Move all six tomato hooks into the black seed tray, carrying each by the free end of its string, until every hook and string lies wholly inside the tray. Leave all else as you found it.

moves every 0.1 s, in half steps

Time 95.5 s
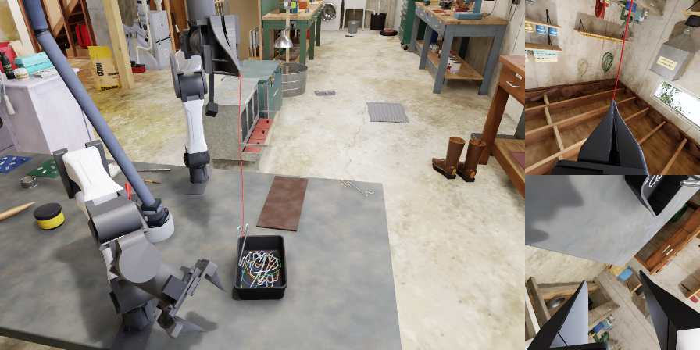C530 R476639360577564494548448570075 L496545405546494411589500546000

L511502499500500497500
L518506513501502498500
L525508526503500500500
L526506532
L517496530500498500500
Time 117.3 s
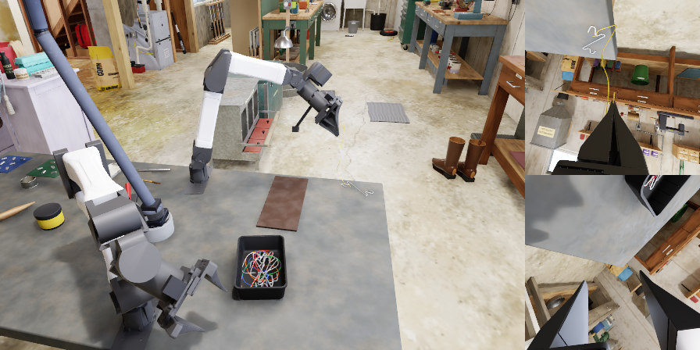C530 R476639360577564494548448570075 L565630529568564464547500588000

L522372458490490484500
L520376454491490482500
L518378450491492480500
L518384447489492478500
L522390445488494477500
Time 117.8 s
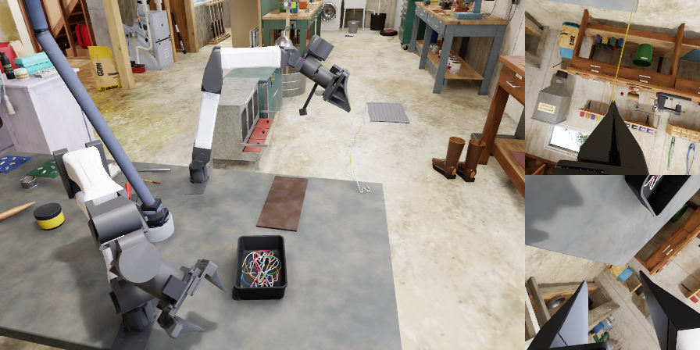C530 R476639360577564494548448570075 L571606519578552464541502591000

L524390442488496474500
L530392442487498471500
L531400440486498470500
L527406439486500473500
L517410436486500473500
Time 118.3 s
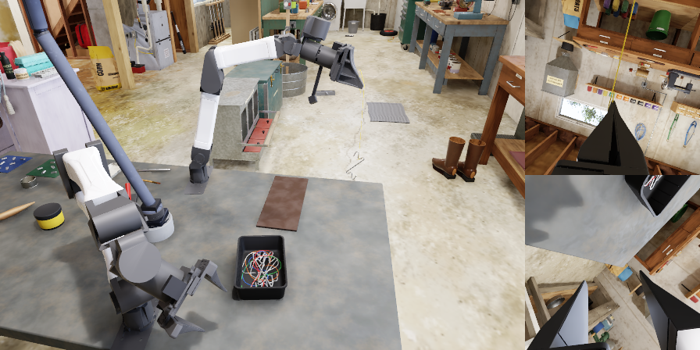C530 R476639360577564494548448570075 L576583506587532461540503592000

L502402429486502473500
L483394423486504470500
L466384419486508470500
L454380418486508470500
L447388420487510471500
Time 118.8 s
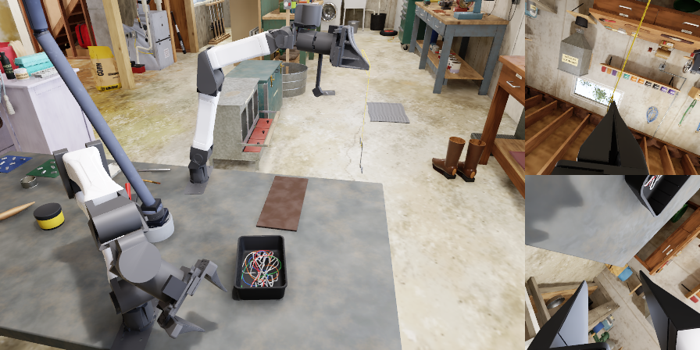C530 R476639360577564494548448570075 L574565487588512455545505589000

L443398421489512473500
L441412427491514477500
L438428430491514482500
L431454433495516491500
L424476435500516497500
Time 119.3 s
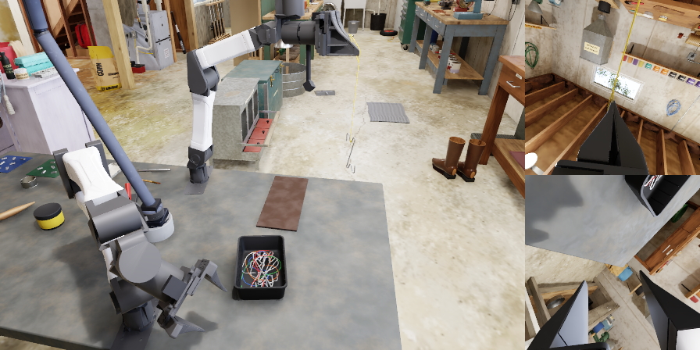C530 R476639360577564494548448570075 L561552469582500443557503582000

L413482433503518500500
L407480431503520500500
L405482429503520500500
L405488429503520500500
L406492425504520498500
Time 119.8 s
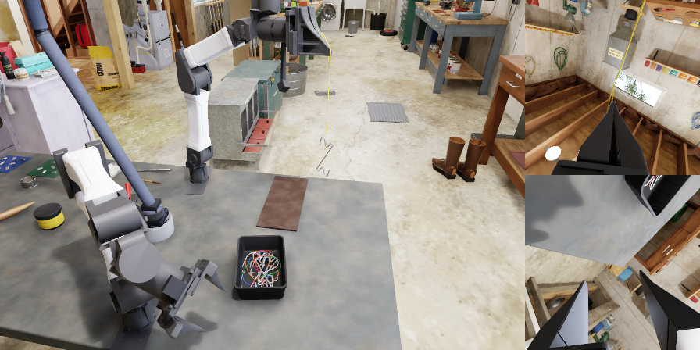C530 R476639360577564494548448570075 L541548451571500430570502571000

L409494425504520498500
L409488422500520497500
L410478420498520496500
L413474417495518493500
L417474415494516492500
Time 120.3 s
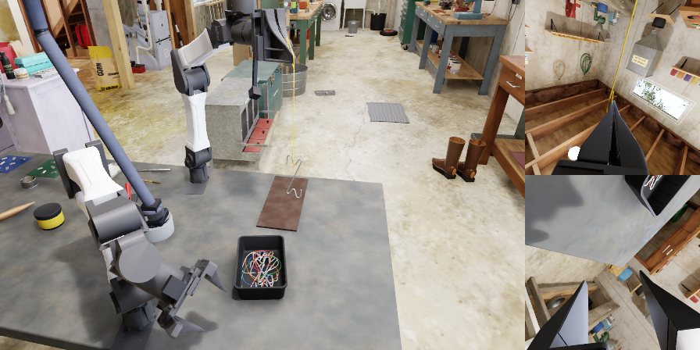C530 R476639360577564494548448570075 L520547431557500418582501557000

L423482415494516492500
L428488417494514492500
L433492424495510493500
L441492436495508493500
L464492459
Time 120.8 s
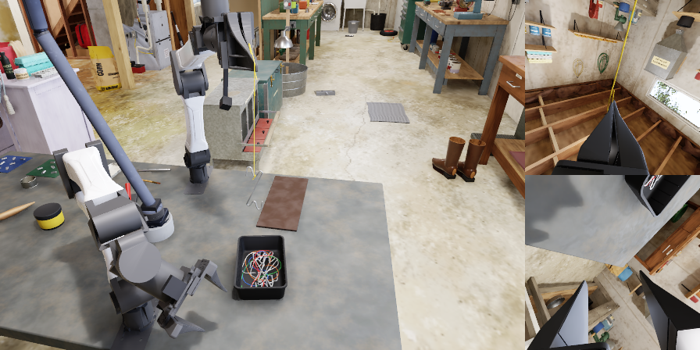C530 R476639360577564494548448570075 L502546412548495412588500548000

L486488483
hold
L499490494497500497500
hold
hold
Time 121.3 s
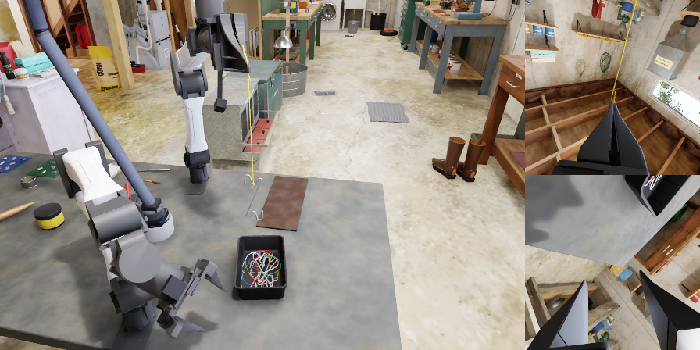C530 R476639360577564494548448570075 L500545411547495412588500547000

hold
hold
hold
hold
hold
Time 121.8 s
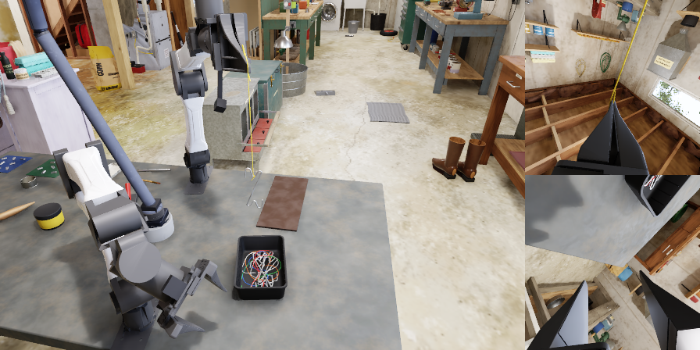C530 R476639360577564494548448570075 L500545411547495412588500547000

hold
hold
hold
hold
hold
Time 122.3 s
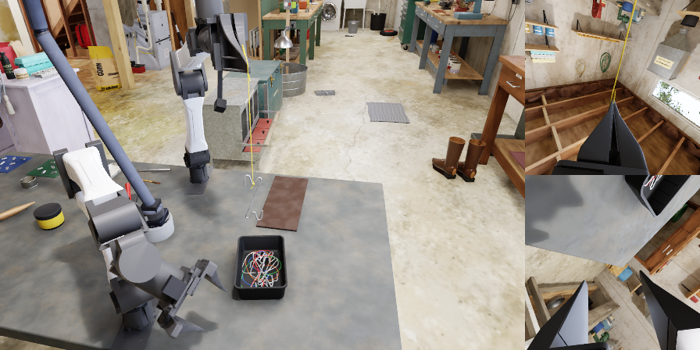C530 R476639360577564494548448570075 L500545411547495412588500547000

hold
hold
hold
hold
hold
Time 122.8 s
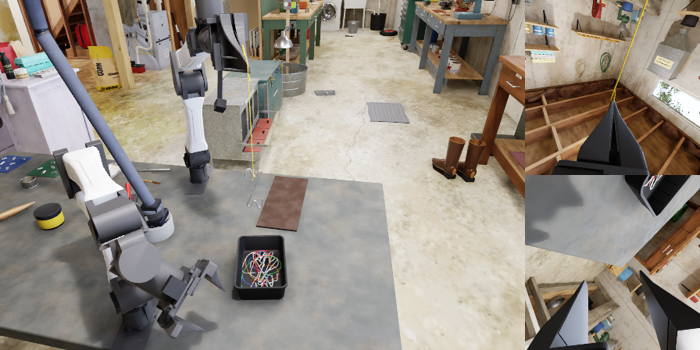C530 R476639360577564494548448570075 L500545411547495412588500547000

hold
hold
hold
hold
hold
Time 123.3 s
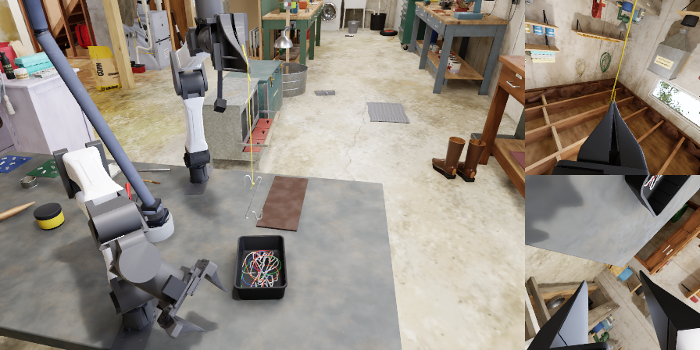C530 R476639360577564494548448570075 L500545411547495412588500547000

hold
hold
hold
hold
hold
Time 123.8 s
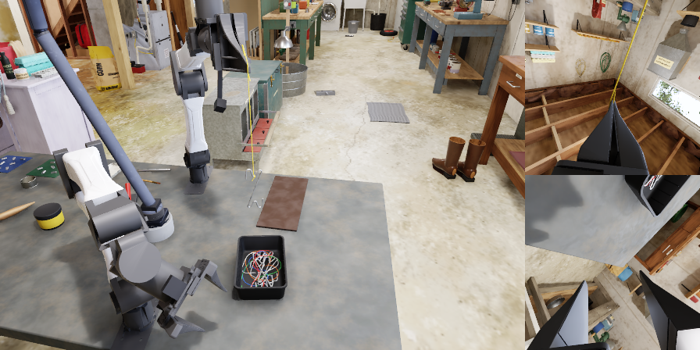C530 R476639360577564494548448570075 L500545411547495412588500547000

hold
hold
hold
hold
hold
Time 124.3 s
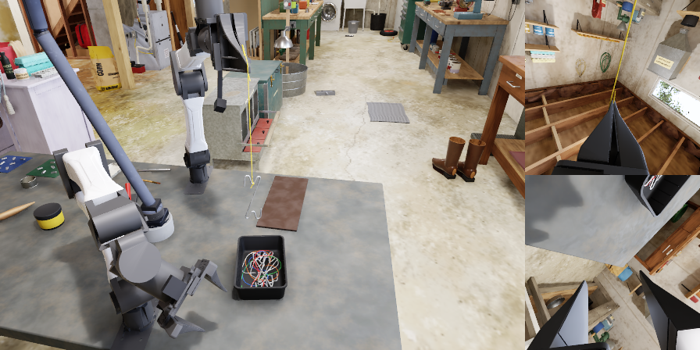C530 R476639360577564494548448570075 L500545411547495412588500547000

hold
hold
hold
L504510498501500498500
L506524499504500501500
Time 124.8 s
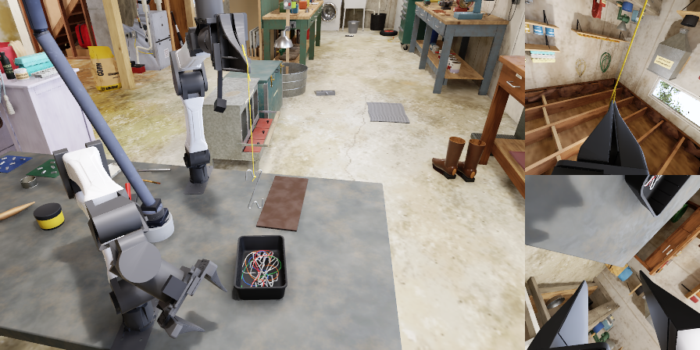C530 R476639360577564494548448570075 L500546411547495412588500547000

L503524500
L500508503
hold
hold
L498484509
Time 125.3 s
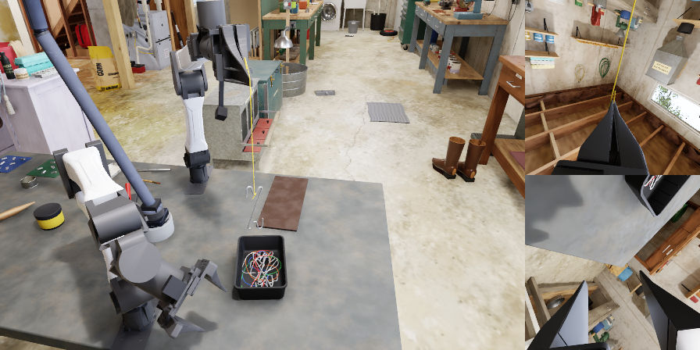C530 R476639360577564494548448570075 L501551410547499412588500547000

hold
hold
hold
hold
hold
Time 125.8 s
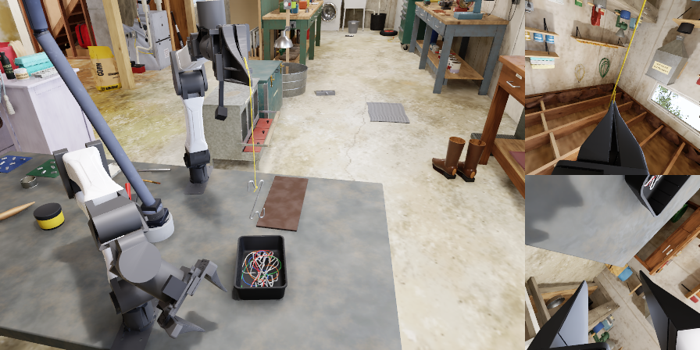C530 R476639360577564494548448570075 L501551410547499412588500547000

hold
hold
hold
hold
hold
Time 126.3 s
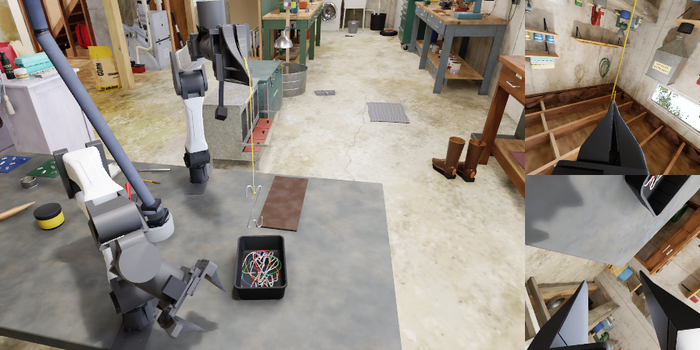C530 R476639360577564494548448570075 L501551410547499412588500547000

hold
hold
hold
hold
hold
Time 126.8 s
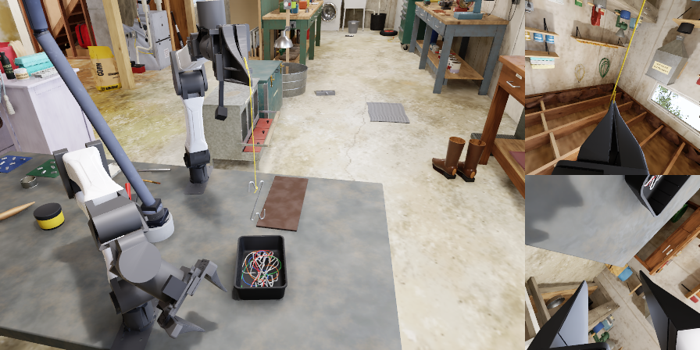C530 R476639360577564494548448570075 L501551410547499412588500547000

hold
hold
hold
hold
hold
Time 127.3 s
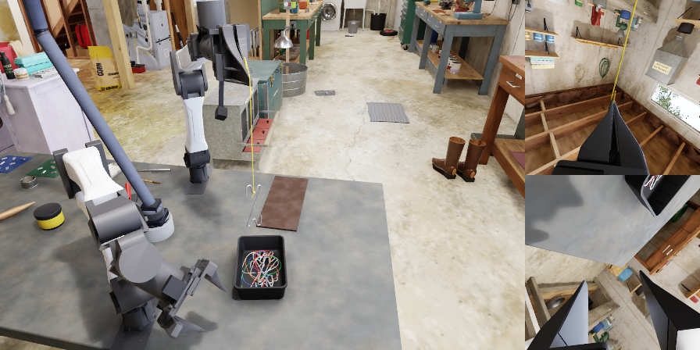C530 R476639360577564494548448570075 L501551410547499412588500547000

hold
hold
hold
hold
hold
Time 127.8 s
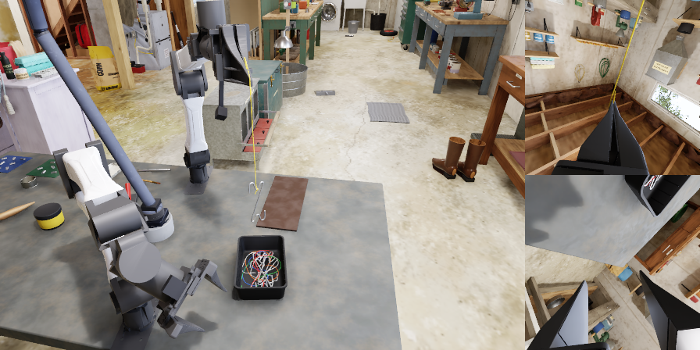C530 R476639360577564494548448570075 L501551410547499412588500547000

hold
hold
hold
hold
hold
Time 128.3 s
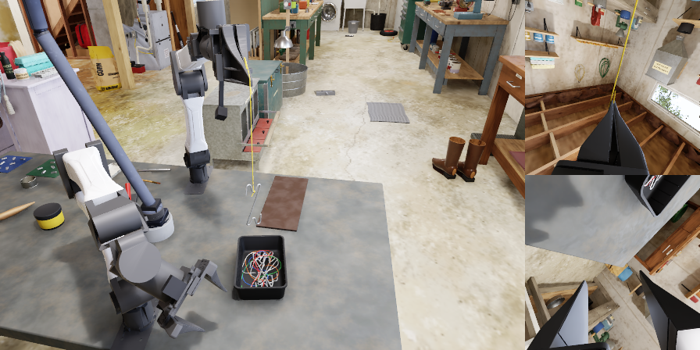C530 R476639360577564494548448570075 L501551410547499412588500547000

hold
hold
hold
hold
hold
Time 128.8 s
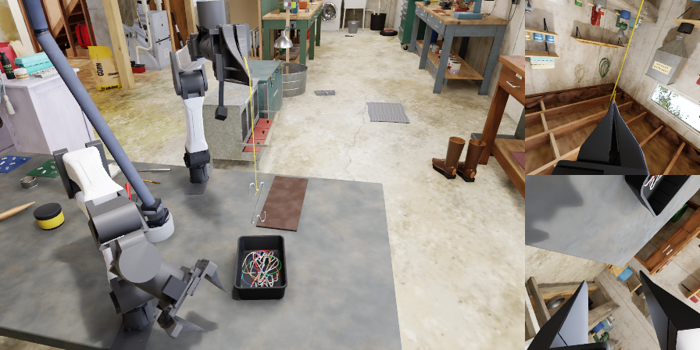C530 R476639360577564494548448570075 L501551410547499412588500547000

hold
hold
hold
hold
hold
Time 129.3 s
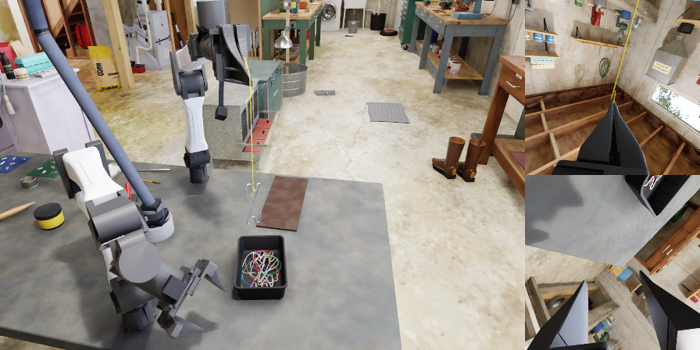C530 R476639360577564494548448570075 L501551410547499412588500547000

hold
hold
hold
hold
hold
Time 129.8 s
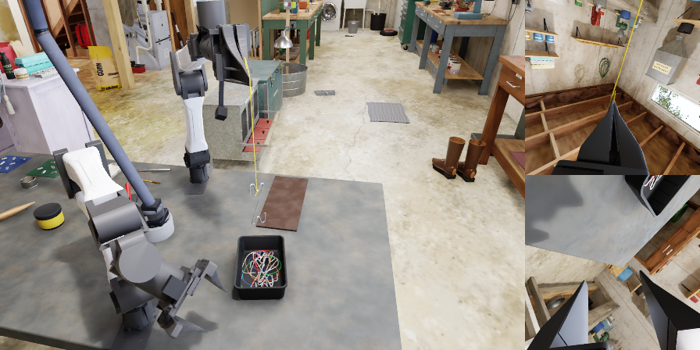C530 R476639360577564494548448570075 L501551410547499412588500547000

hold
hold
hold
hold
hold
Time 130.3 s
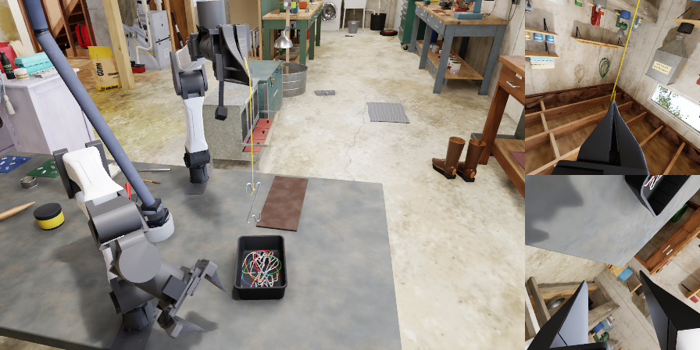C530 R476639360577564494548448570075 L501551410547499412588500547000

hold
hold
hold
hold
hold
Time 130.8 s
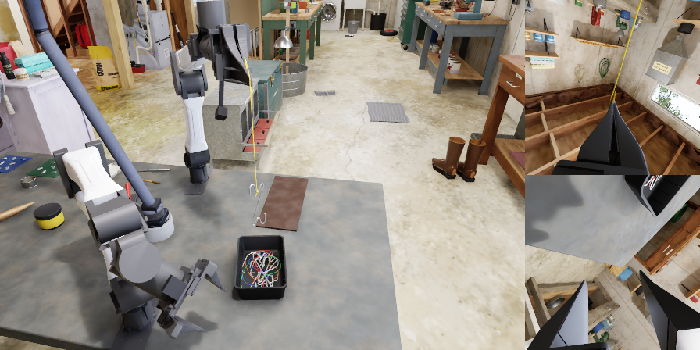C530 R476639360577564494548448570075 L501551410547499412588500547000

hold
hold
hold
hold
hold
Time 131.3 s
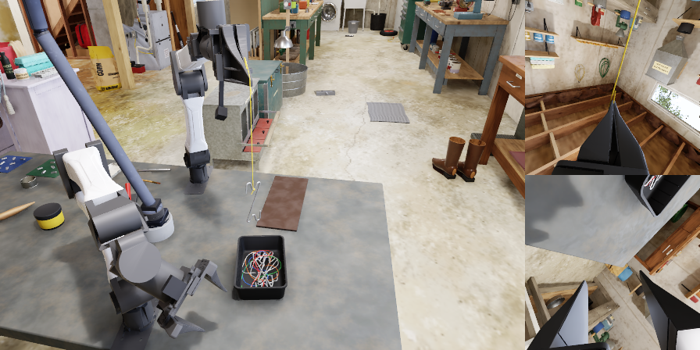C530 R476639360577564494548448570075 L501551410547499412588500547000

hold
hold
hold
hold
hold
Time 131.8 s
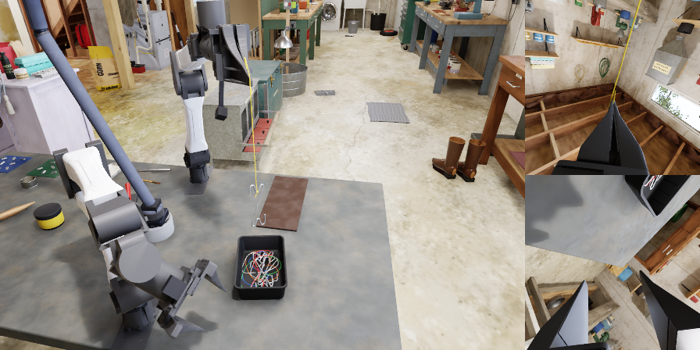C530 R476639360577564494548448570075 L501551410547499412588500547000

hold
hold
hold
hold
hold
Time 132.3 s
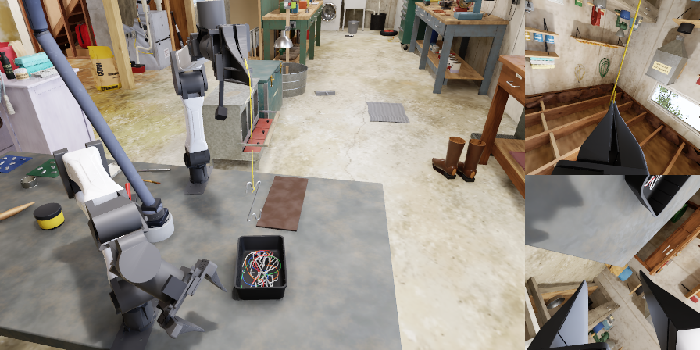C530 R476639360577564494548448570075 L501551410547499412588500547000

hold
hold
hold
hold
hold
